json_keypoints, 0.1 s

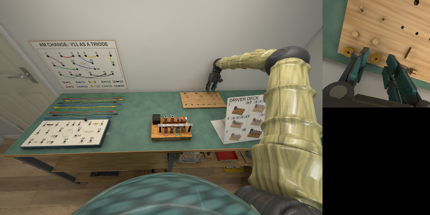R 882 -620 69, -2 0 -100, 10 99 0, 40. Base. Camera 132 -17 681, 69 -13 -71, -19 -98 0
{"arm": {"points": [884.7, -620.8, 188.7, 879.0, -650.5, 68.7, 885.1, -590.4, 68.8]}, "base": [0.0, 0.0, 0.000]}

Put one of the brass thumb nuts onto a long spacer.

{"arm": {"points": [884.2, -620.5, 182.8, 880.5, -650.5, 62.8, 886.7, -590.4, 62.8]}, "base": [0.2, 0.1, 0.000]}
